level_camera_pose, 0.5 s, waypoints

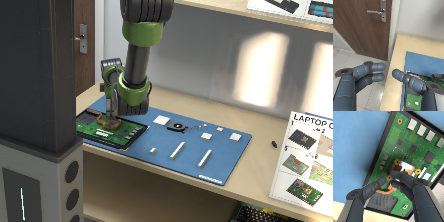R -158 949 1713, 1 100 -5, 10 -6 -99, 8, tips 0 -13 144, 12 12 146, -12 12 145. L -411 736 1785, 16 68 71, 97 2 -24, 12, tips 0 15 129, 12 -14 130, -12 -14 131. Base. Camera 1854, 3 47 88, 100 -7 0
R460737678501600495510494401008t500500500i500500500m500500500 L397684696516568571597502476012t500500500i500500500m500500500 B500500500

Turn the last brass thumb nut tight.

R460739678501600495510495401012t500497502i500502501m500501501 Lt500499500m500501500
